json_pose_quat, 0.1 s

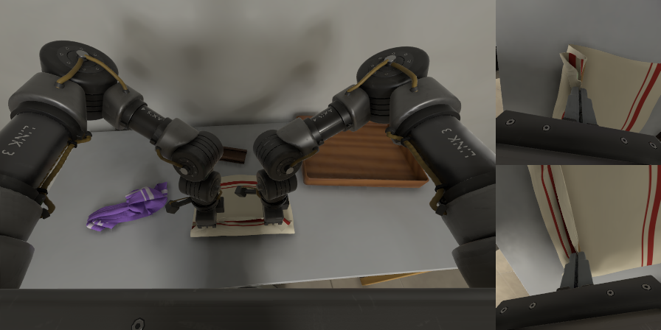R 364 -64 63, 0 0 -100, 100 5 0, 2. L 353 111 63, -3 2 -100, 100 6 -3, 2. Base. Head 0 54. Camera 123 0 665, 59 0 -81, 0 -100 0
{"right": {"position": [0.364, -0.064, 0.063], "rotation": [0.001, -0.688, -0.726, -0.001], "gripper": 0.002}, "left": {"position": [0.353, 0.111, 0.063], "rotation": [0.018, -0.687, -0.726, 0.002], "gripper": 0.002}, "base": [0.000, 0.000, 0.000], "head": [-0.002, 0.944]}

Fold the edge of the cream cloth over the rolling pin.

{"right": {"position": [0.380, -0.064, 0.049], "rotation": [0.000, -0.688, -0.725, -0.002], "gripper": 0.000}, "left": {"position": [0.370, 0.112, 0.049], "rotation": [0.017, -0.687, -0.726, 0.001], "gripper": 0.000}, "head": [-0.001, 0.942]}
